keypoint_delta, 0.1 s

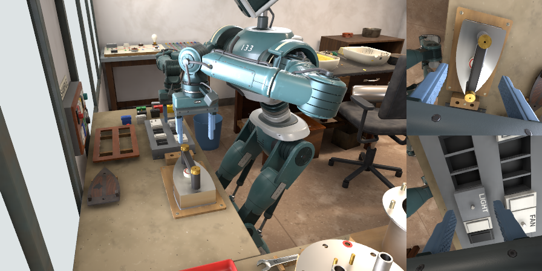R -124 490 1140, -2 100 0, -96 -2 -27, 55. L -22 364 726, 0 100 0, -96 0 -26, 75. Base. Camera 560, 0 45 89, 100 0 0

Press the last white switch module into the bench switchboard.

R479488515504500502496500498 L500500500 B500500500
